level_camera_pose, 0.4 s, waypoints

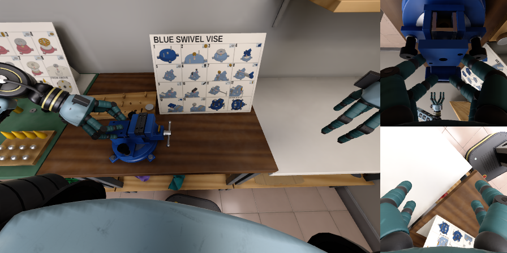R 407 275 201, 0 100 0, -72 0 -69, 96, tips 19 -56 131, 19 56 131, -19 56 131, -19 -57 131. L -229 333 232, 67 74 2, -3 0 100, 50, tips 19 33 131, 19 -34 131, -19 -17 128, -19 17 128. Base. Camera 455, 0 83 56, 100 0 0
R602569300500600500428500431096t500500500i500500500m500500500r500500500 L443583308567574502497500600050t500500500i500500500m500500500r500500500 B500500500

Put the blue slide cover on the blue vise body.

Ri500501500 L443584308568574502498499600036t499495499i501509498m500491502r500509502
